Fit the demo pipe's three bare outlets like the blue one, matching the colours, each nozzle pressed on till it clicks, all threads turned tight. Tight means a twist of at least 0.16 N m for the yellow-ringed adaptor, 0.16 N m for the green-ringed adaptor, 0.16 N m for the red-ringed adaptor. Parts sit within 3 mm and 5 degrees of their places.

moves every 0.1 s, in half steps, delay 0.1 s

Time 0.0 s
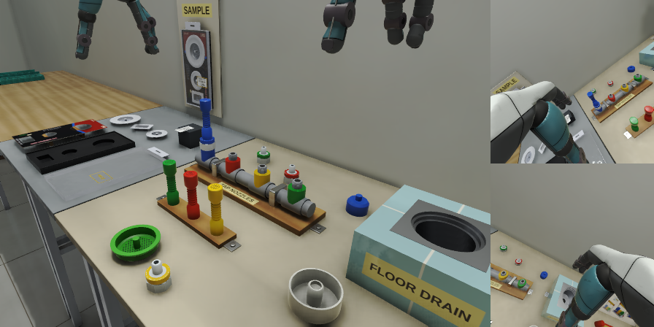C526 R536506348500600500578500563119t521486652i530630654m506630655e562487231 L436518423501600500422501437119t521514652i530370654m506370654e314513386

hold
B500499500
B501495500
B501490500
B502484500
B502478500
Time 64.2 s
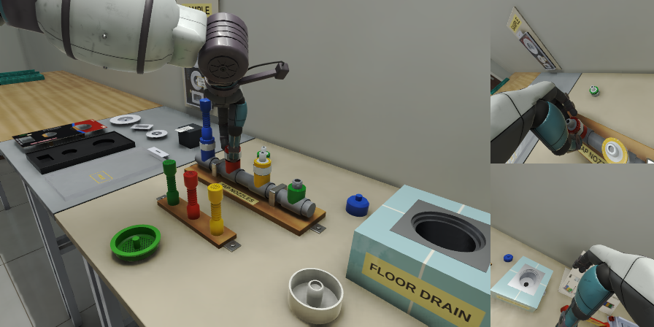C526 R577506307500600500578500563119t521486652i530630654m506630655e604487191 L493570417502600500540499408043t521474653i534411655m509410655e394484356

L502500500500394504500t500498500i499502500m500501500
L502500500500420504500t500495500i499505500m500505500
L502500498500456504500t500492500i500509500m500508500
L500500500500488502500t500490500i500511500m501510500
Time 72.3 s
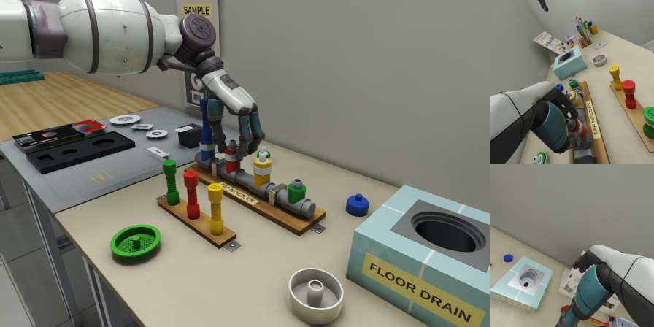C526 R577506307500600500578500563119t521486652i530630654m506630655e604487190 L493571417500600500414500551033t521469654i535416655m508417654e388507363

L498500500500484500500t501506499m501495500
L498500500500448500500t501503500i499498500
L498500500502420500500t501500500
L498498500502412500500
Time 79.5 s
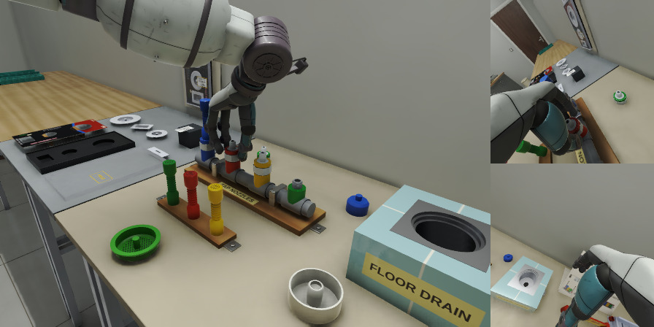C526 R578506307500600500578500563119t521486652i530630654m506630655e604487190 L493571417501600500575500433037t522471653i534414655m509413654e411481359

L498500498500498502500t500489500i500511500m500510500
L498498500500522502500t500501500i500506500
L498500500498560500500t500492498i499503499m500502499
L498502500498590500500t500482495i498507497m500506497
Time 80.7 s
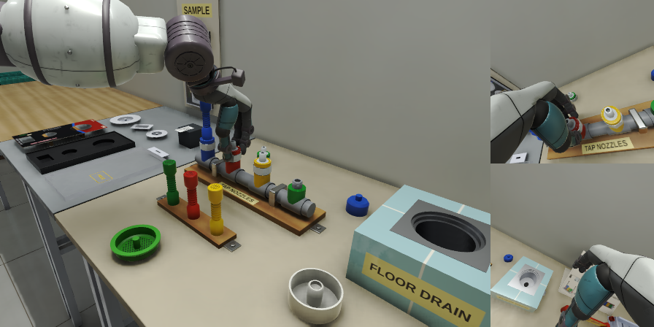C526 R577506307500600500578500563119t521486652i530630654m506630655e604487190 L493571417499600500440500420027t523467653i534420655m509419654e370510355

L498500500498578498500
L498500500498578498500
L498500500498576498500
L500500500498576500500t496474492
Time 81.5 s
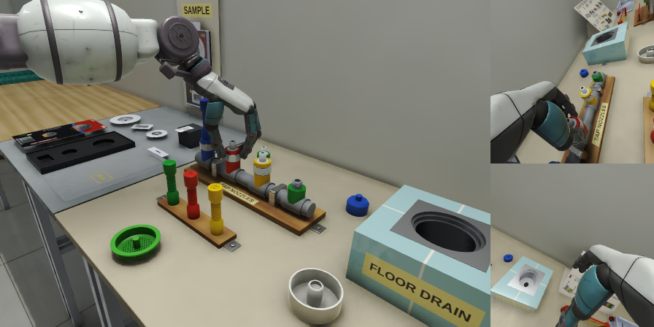C526 R577506307500600500578500563119t521486652i530630654m506630655e604487190 L493571418500600501402499518024t534464653i535418655m507422654e377511359

L500500496498590500500t481477492
L502500492498560500500
L500500490498528500500t482477492i497519494
L498498488498510502500
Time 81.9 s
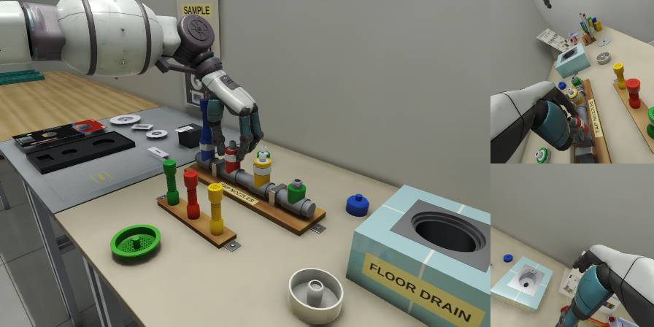C526 R578506308500600500578500563119t521486652i530630654m506630655e604487191 L493571419501600501412500548023t534464653i535417656m506426653e387508363

hold
Lt495478493i497517495m502505497
L498498488498506502500t495489497i499508498m501502498
L498500488498502500500t499500500i501500500m500499500
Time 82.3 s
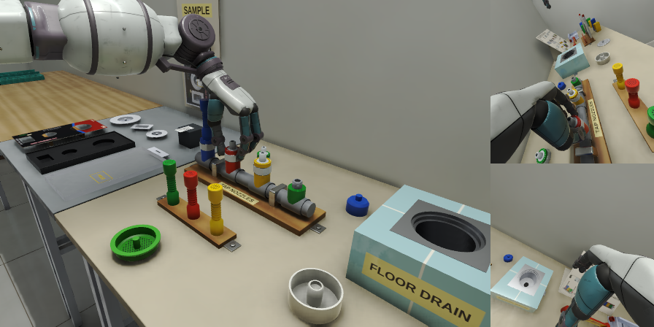C526 R578506307500600500578500563119t521486652i530630654m506630655e604487190 L493571418500600501412500548023t535465653i534416656m506426653e388507363

L498498488498500500500i500499500
Lt498500500i500499500m500498501
Lt499500500i500499500m500497500
Lt499501500i500499500m501496500
Lt497505500i500494500m501491501
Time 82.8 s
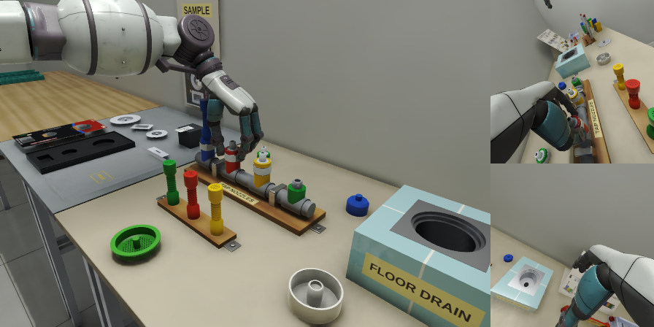C526 R578506307500600500578500563119t521486652i530630654m506630655e604487190 L493572418501600500412500547026t535466653i535414656m505426653e387508363

L498498490t491510500i499494499m502483502
Lt489509500i499497499m503482502
L498500498500496502500t491504500m503491501
L498502500500468502500t495499500m502499500
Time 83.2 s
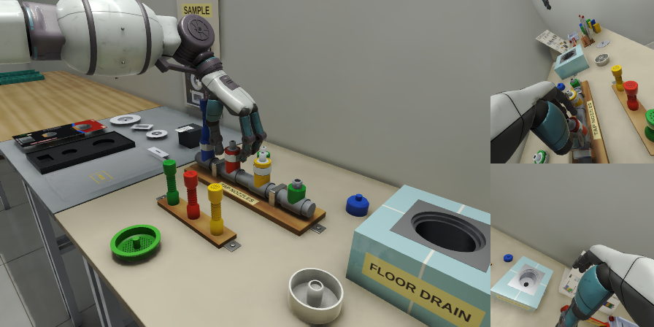C526 R577506307500600500578500563119t521486652i530630654m506630655e604487190 L493571417500600500412500548046t525475653i534410655m508409654e387508362

L498502502500436500500i500501500m501503500
L496498500502418500500t499498500
L498496498502418500500
L502498498502422500500t499500500
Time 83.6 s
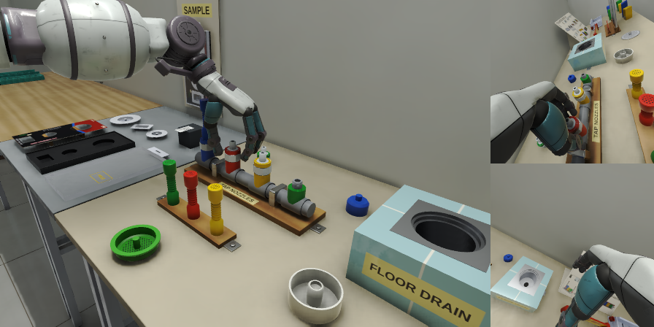C526 R577506307500600500578500563119t521486652i530630654m506630655e604487190 L492571417499600500400499508043t522473653i534410655m509410654e375511358

L504496500502426498500
L502480502502442498500
L500458502502460498500
L502434506502466500500
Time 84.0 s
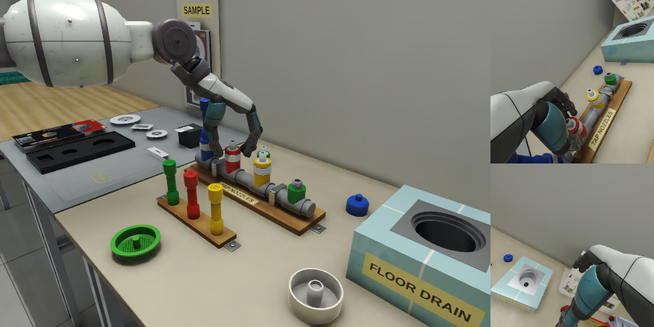C526 R578506307500600500578500563119t521486652i530630654m506630655e604487190 L493569417500600499407500464042t522473653i534411655m509411654e369512355

L508424514502464500500
L523442537502460500500
L536474561502460500500t500502500i500498500m500498500
L545508575500458502500t500505500i500495500m500495500
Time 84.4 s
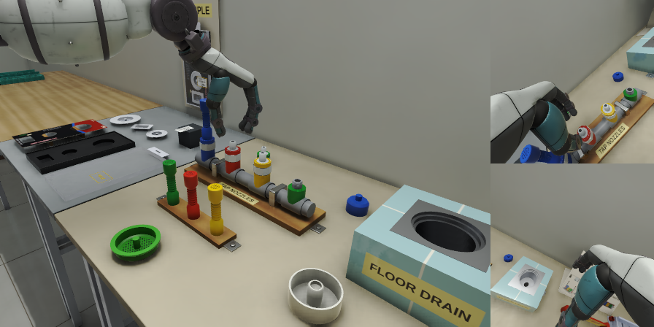C526 R577506307500600500578500563119t521486652i530630654m506630655e604487190 L495556422500600500419500442042t522473653i534411655m509411654e375500354

L547526578502458500500t500506500i500495500m500494500
L545534579502458500500m500496500
L543532575502460500500t500502500
L538528569504460500500
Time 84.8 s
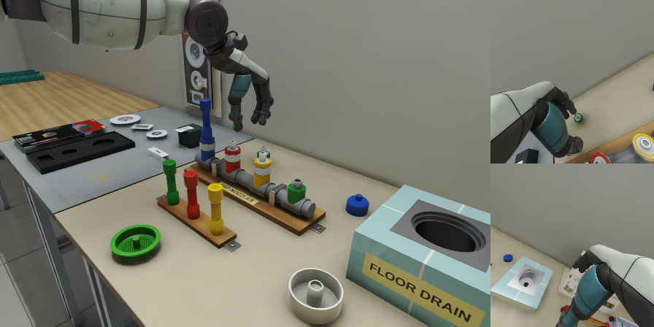C526 R577506307500600500578500563119t521486652i530630654m506630655e604487190 L505562439500600499441499419053t521479653i534405655m509405654e394488358

L534526559504460500500
L526520545504464500500
L517516531502472500500
L509508518502484500500
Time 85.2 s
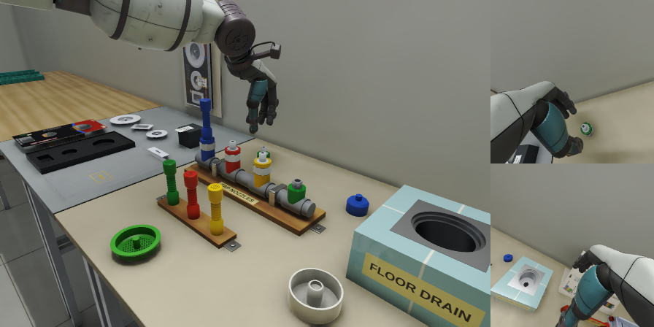C526 R578506307500600500578500563119t521486652i530630654m506630655e604487190 L511566448500600500461499408054t521479653i534405655m509405654e409483359

hold
hold
hold
hold
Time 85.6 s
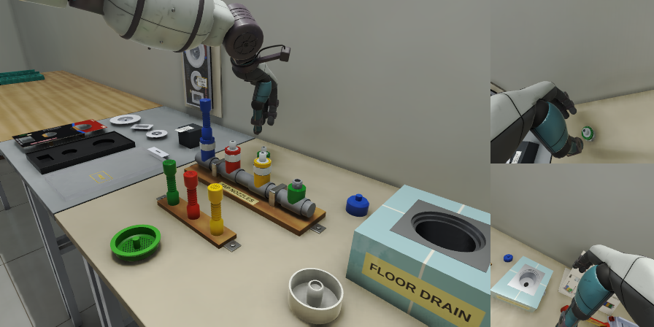C526 R577506307500600500578500563119t521486652i530630654m506630655e604487190 L511566449500600500465500406054t521479653i534405655m509405654e410483359

L504526502
L508552504
L508574504
L508572504t500499500m500501500
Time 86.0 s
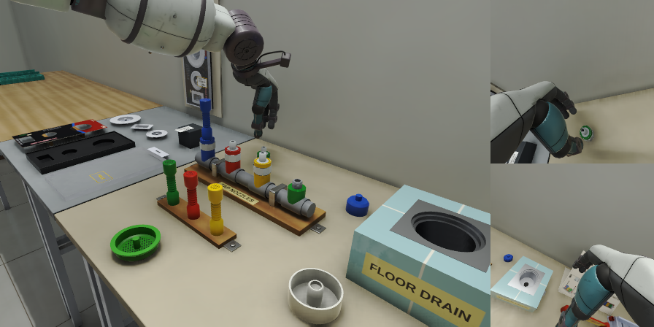C526 R577506307500600500578500563119t521486652i530630654m506630655e604487190 L512574449500600500465500406054t521479653i534405655m509405654e413485361

L502562502
L500548500t500498500i500503500m500502500
L498536500t500495500i500506500m500505500
L500528500t500492500i500509500m500508500
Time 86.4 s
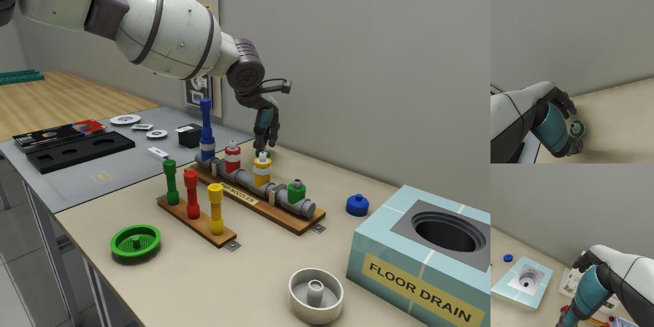C526 R577506307500600500578500563119t521486652i530630654m506630655e604487190 L513584450500600500465500406051t521478653i534407655m509406654e415488363

L500518500t500489500i500510500m500510500
L502512500t500489500i500511500m500511500
Lt500490500i500511500m500511500
L500502500t500501500i500502500m500504500
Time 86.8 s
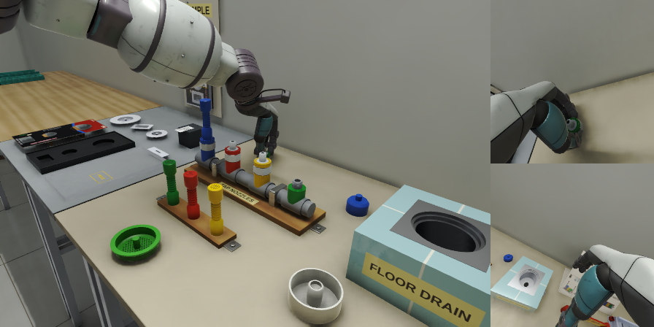C526 R577506307500600500578500563119t521486652i530630654m506630655e604487190 L513588450500600500465500406030t521468654i534418655m509417655e416489363

Lt501491498i499504498m500503498
Lt502481494i498508497m499506496
Lt503473492i498512496m499510495
L500490500500494500500
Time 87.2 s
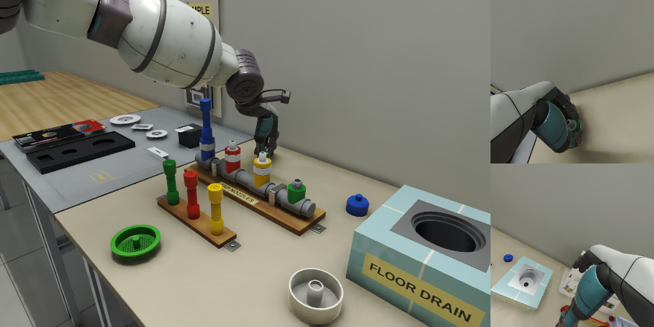C526 R577506307500600500578500563119t521486652i530630654m506630655e604487190 L513588450500600500465500406027t521467653i534419655m509419654e416489363

L500470500500486500500t503474492i498514496m500512496
L500444500502476500500
L500422498502466500500
L502408492500460500500
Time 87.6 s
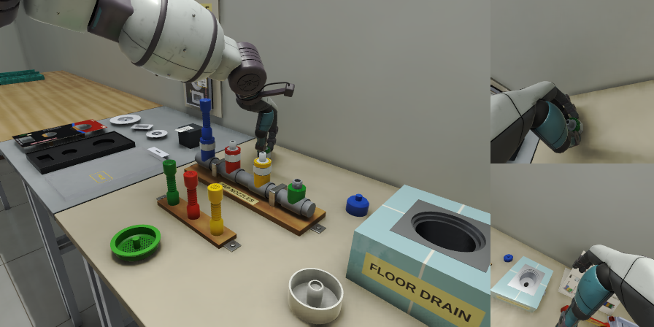C526 R577506307500600500578500563119t521486652i530630654m506630655e604487190 L513581450500600500476500403027t521466653i534420655m509419654e417484361

L503404484500458500500
L507410470500458502500e525450473
L510420454500458502500e521460477
L514434435500458502500e513474484
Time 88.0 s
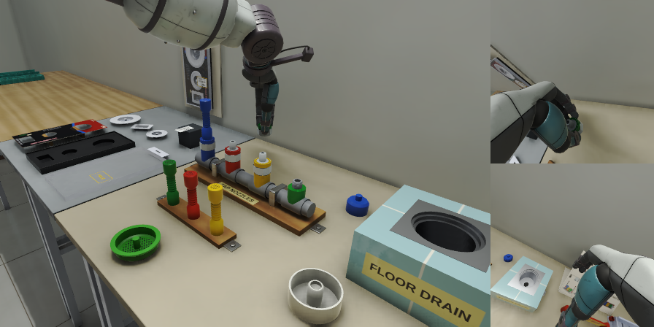C526 R577506307500600500578500563119t521486652i530630654m506630655e604487190 L514563446501600500504500400027t521466653i534420655m509419654e422474356

L515450421500458502500e512482490
L517468411500458502500e512494498
L519484407498458502500e520496499
L519496405498458502500e524504503
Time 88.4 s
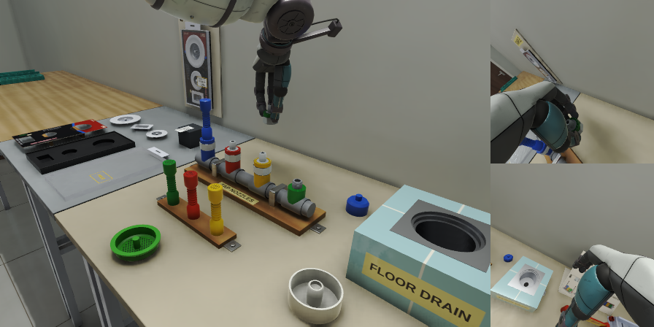C526 R577506307500600500578500563119t521486652i530630654m506630655e604487190 L517553430501600501533501406027t521466653i534420655m509419654e423472355

L519498405498460502500e534498499
L519498403498460502500e534502501
L519496403498458502500e538504503
L519498403498458502500e544498498
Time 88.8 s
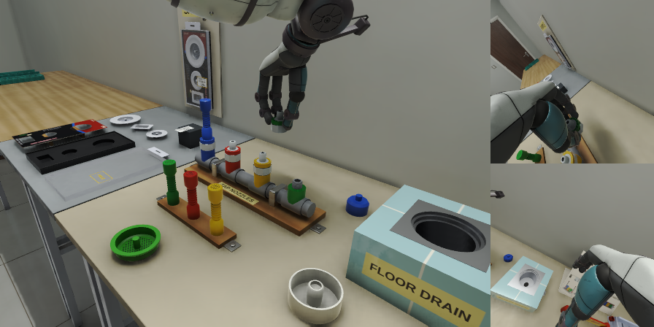C526 R577506307500600500578500563119t521486652i530630654m506630655e604487191 L520553411501600501558500418027t521466653i534420655m509419654e429472355

L519498405498458502500
L519498409498458502500
L517496419498458502500
L514498433498462502500
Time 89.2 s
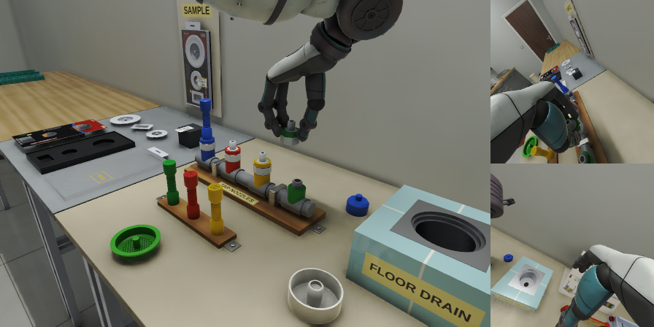C526 R577506307500600500578500563119t521486652i530630654m506630655e604487191 L524552391500600501581500441027t521466653i534420655m509419654e438469352

L508500452498468500500
L505500472498478500500
L502500488
hold
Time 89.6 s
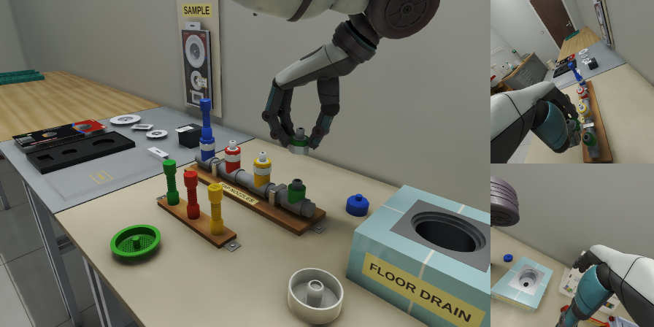C526 R577506307500600500578500563119t521486652i530630654m506630655e604487191 L525552385500600501589500455027t521466653i534420655m509419654e443468351

hold
hold
L500524500
L500546500
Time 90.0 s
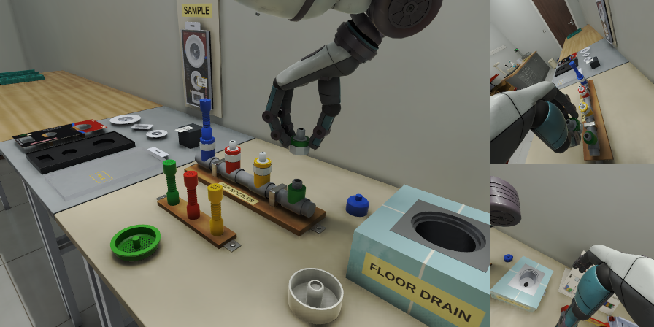C526 R577506307500600500578500563119t521486652i530630654m506630655e604487191 L525553384500600501589500455027t521466653i534420655m509419654e443468351

L500560500
L502554502e509524516
L500546500
L500536498
